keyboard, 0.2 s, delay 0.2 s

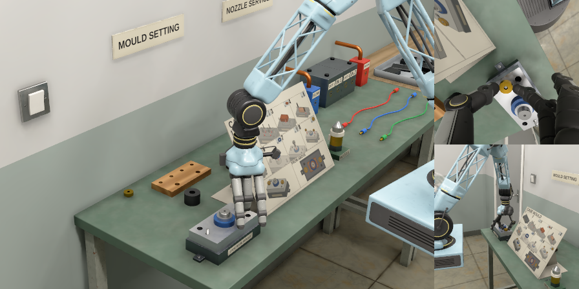R 87 928 1497, -1 100 1, 24 1 -97, 26, tips 0 -27 175, 30 98 175, 0 23 178, -30 104 173. Base. Camera 1023, 1 45 89, 100 -2 0

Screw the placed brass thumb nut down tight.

> f1 w1 q21 z5 index 0 9 -6 middle 0 2 1 ring 0 7 -5
